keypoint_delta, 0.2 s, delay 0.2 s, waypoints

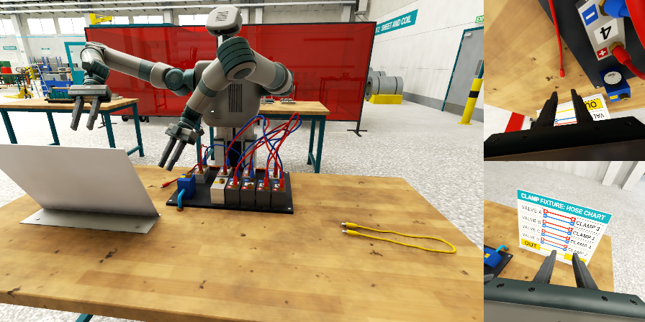R -544 198 854, 6 67 -74, -100 0 -7, 40. L -300 375 926, -41 78 -48, 82 9 -56, 34. Base. Camera 1327, 0 36 93, 100 0 0

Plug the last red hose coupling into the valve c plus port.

R501501499501498500501498499 L489536512506487483506497485 B500500500
